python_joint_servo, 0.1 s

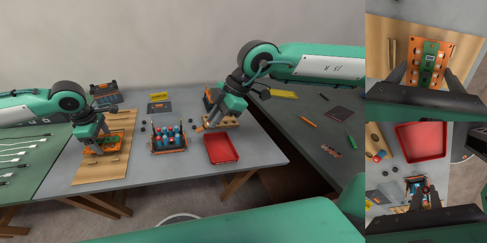R joints 121 56 -100 130 -60 72 -19, 410 -151 165, 0 35 -94, -100 0 0, 17. L joints 108 59 -103 125 98 -86 -25, 466 257 59, 1 0 -100, -100 0 -1, 85. Torso joints 523. Base. Head -8 45. Camera 135 -12 456, 70 -10 -71, -14 -99 0
right.servo_j([2.117, 0.975, -1.748, 2.260, -1.049, 1.257, -0.328])
right.gripper.move(0.017)
left.servo_j([1.887, 1.027, -1.803, 2.177, 1.718, -1.509, -0.442])
left.gripper.move(0.085)
torso.move(0.523)
base.move(0.000, 0.000, 0.000)
head.move(-0.144, 0.779)

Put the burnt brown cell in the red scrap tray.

right.servo_j([2.007, 1.250, -1.730, 2.309, -0.988, 1.136, -0.560])
right.gripper.move(0.010)
left.servo_j([1.888, 1.026, -1.803, 2.176, 1.719, -1.511, -0.442])
left.gripper.move(0.076)
head.move(-0.142, 0.779)
